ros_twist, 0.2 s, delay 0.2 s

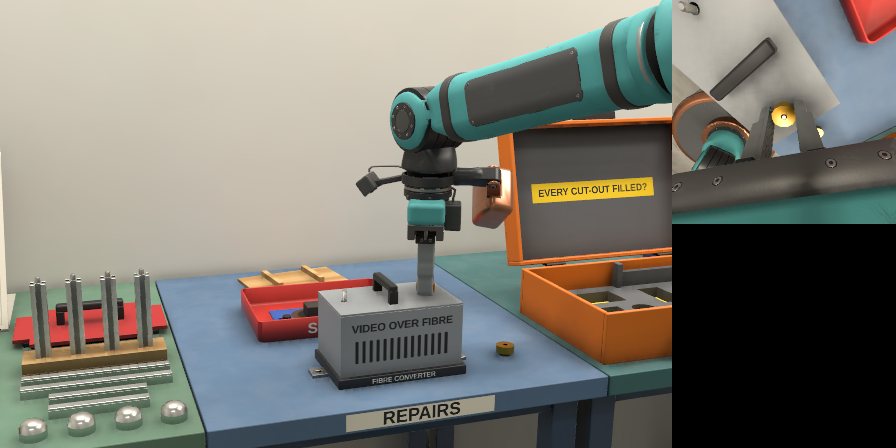R 569 57 115, 0 0 -100, 82 -58 0, 24. Camera -357 670 454, 87 -45 -23, -46 -89 0

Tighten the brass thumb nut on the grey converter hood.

twist: {linear: {x: 0.000, y: 0.000, z: 0.000}, angular: {x: 0.00, y: 0.00, z: -0.76}}
gripper: {position: 0.000}
